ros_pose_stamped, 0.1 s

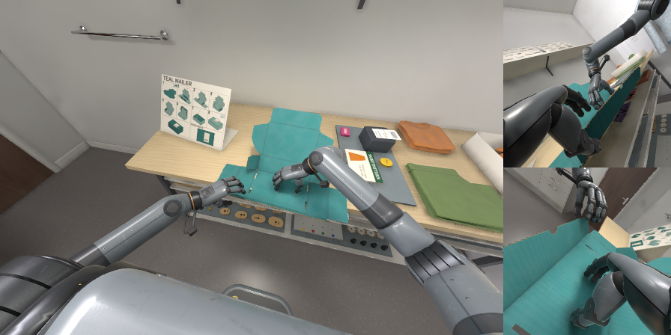R 542 -32 818, -3 0 -100, 0 100 0, 66, tips 18 4 123, 27 89 125, 6 86 123, -16 89 121. L 430 156 860, 45 -46 -77, -53 55 -64, 55, tips 17 -11 124, 27 -82 125, 6 -82 125, -16 -82 121. Base. Camera 121 18 1409, 64 16 -76, 24 -97 0
right_pose: {position: {x: 0.5418, y: -0.0321, z: 0.8181}, orientation: {x: 0.002, y: -1.000, z: -0.002, w: 0.017}}
right_gripper: {position: 0.0664}
right_thumb: {thumb_x: 0.0177, thumb_y: 0.0044, thumb_z: 0.1233}
right_index: {index_x: 0.0274, index_y: 0.0887, index_z: 0.1250}
right_middle: {middle_x: 0.0056, middle_y: 0.0859, middle_z: 0.1233}
right_ring: {ring_x: -0.0164, ring_y: 0.0895, ring_z: 0.1208}
left_pose: {position: {x: 0.4296, y: 0.1564, z: 0.8597}, orientation: {x: -0.353, y: 0.871, z: -0.316, w: 0.131}}
left_gripper: {position: 0.0547}
left_thumb: {thumb_x: 0.0165, thumb_y: -0.0111, thumb_z: 0.1236}
left_index: {index_x: 0.0268, index_y: -0.0824, index_z: 0.1248}
left_middle: {middle_x: 0.0056, middle_y: -0.0823, middle_z: 0.1247}
left_ring: {ring_x: -0.0158, ring_y: -0.0824, ring_z: 0.1212}
base: {forward: 0.0000, left: 0.0000, turn_left: 0.000}

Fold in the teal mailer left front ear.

right_pose: {position: {x: 0.5394, y: -0.0328, z: 0.8050}, orientation: {x: 0.004, y: -1.000, z: 0.003, w: 0.026}}
right_gripper: {position: 0.0672}
right_thumb: {thumb_x: 0.0173, thumb_y: 0.0058, thumb_z: 0.1236}
right_index: {index_x: 0.0275, index_y: 0.0882, index_z: 0.1248}
right_middle: {middle_x: 0.0056, middle_y: 0.0887, middle_z: 0.1245}
right_ring: {ring_x: -0.0168, ring_y: 0.0893, ring_z: 0.1208}
left_pose: {position: {x: 0.4721, y: 0.1532, z: 0.8706}, orientation: {x: -0.332, y: 0.880, z: -0.319, w: 0.118}}
left_gripper: {position: 0.0550}
left_thumb: {thumb_x: 0.0166, thumb_y: -0.0112, thumb_z: 0.1236}
left_index: {index_x: 0.0269, index_y: -0.0825, index_z: 0.1248}
left_middle: {middle_x: 0.0056, middle_y: -0.0825, middle_z: 0.1247}
left_ring: {ring_x: -0.0160, ring_y: -0.0826, ring_z: 0.1212}
